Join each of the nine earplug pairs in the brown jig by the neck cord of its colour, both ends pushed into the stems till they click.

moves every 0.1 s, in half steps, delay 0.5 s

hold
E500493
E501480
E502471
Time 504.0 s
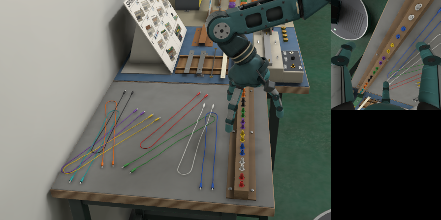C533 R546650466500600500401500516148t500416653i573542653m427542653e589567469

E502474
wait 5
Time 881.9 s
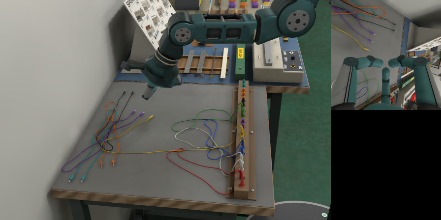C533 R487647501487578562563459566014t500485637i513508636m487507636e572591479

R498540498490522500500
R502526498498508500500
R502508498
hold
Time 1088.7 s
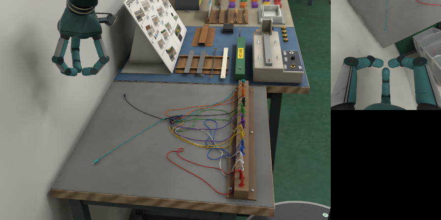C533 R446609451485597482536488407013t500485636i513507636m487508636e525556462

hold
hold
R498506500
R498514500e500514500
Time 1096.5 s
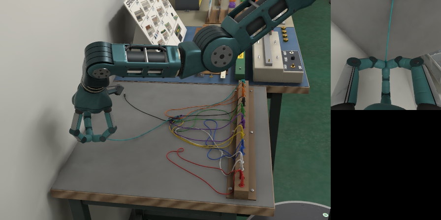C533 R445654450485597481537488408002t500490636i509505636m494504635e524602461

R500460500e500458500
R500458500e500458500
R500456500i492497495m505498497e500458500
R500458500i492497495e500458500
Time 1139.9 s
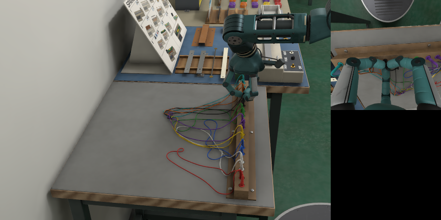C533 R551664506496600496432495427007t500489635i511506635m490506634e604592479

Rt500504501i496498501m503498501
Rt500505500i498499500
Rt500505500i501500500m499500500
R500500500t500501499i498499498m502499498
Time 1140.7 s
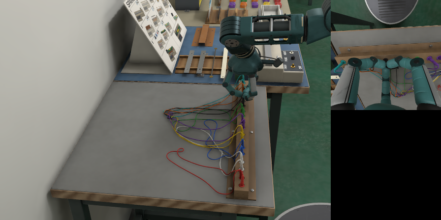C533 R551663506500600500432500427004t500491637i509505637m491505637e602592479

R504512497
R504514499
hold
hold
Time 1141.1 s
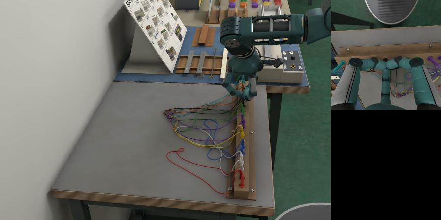C533 R551664506500600500432500427001t500493635i509505636m491505636e602592479

R504510499i482490485m518490485
R502506500t500506494i488493490m512493490
R502504500t500495499i499500497m501500497
R500500500t500487503i508504501m492504501
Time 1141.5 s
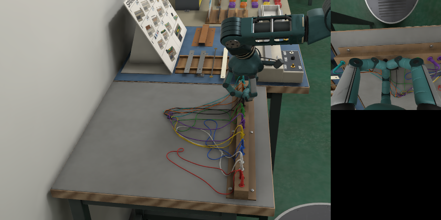C533 R551664506499600500432499427001t500493635i509505635m491505635e602592479

R500498500t500486504i509505502m491505502
R500492500t500491501i509505502m491505502
R502476502t500498499i504502501m496502501
R503458506500502500500
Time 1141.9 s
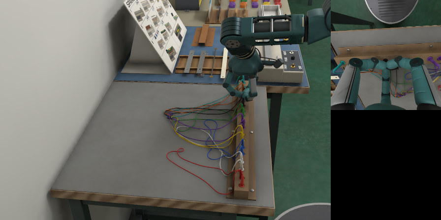C533 R551664506499600500432500427001t500493635i509505635m491505635e602592479

R502450514502518512500
R497452521504540526500t500497500i502501500m498501500
R485468517502562538500t500492501i507504500m493504500
R473486511500576549500t500487502i511506501m489506501
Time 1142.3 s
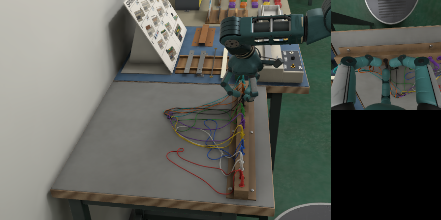C533 R551663506500600500432500427020t500481638i515509636m485509636e602592479

R473490509496582549500
R479486510490586546500
R488482512487590543500
R498480512482590538500
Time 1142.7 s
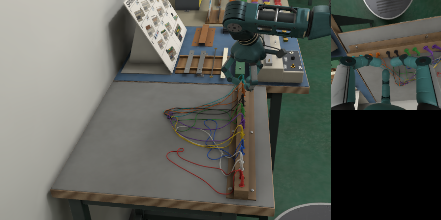C533 R551653509490599502422494438025t500480636i518510637m482510637e606592478

R508478509477590532500
R515478504475590531500
R524480496470590525500
R529480489463590520500
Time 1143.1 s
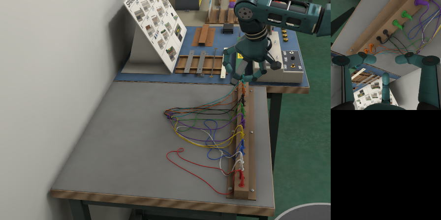C533 R545650511461591515408461492049t500467638i528516637m472516637e613593477

R531478479458590515500
R533478470455588512500
R535476457448584507500
R536474447446580505500
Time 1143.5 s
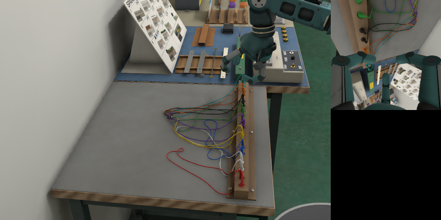C533 R546645514454583532438445556050t500466638i529517638m471517638e619593474

R531474442447572501500
R527476445451562496500
R519482458463548494500
R512490474477532494500
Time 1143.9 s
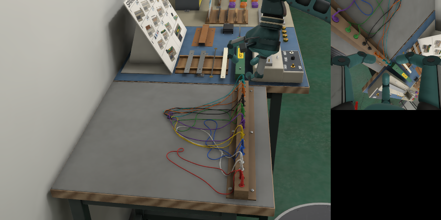C533 R553640509467588533498464593050t500466638i529517638m471517638e625592470

R506496487488516498500
hold
R502500500
hold
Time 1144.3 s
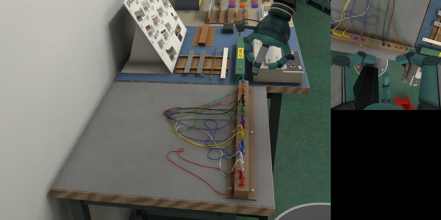C533 R560634497479597511549501587050t500466638i529517638m471517638e630591464

R500500500
hold
hold
hold
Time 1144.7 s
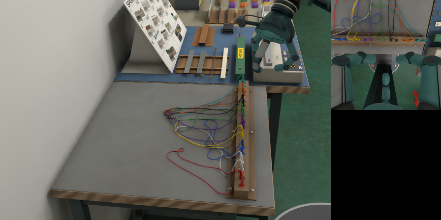C533 R562633493482598502562509578050t500466638i529517638m471517638e632591463

hold
hold
hold
hold
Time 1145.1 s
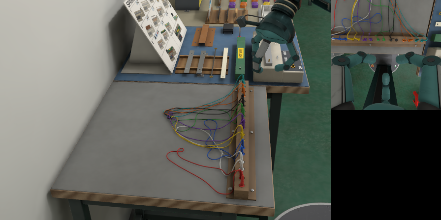C533 R562633493482598503562509578050t500466638i529517638m471517638e632591462

hold
hold
hold
hold
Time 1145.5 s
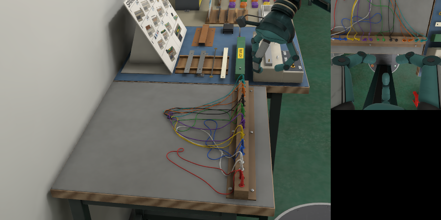C533 R562633493482598503562509578050t500466638i529517638m471517638e632591462

done
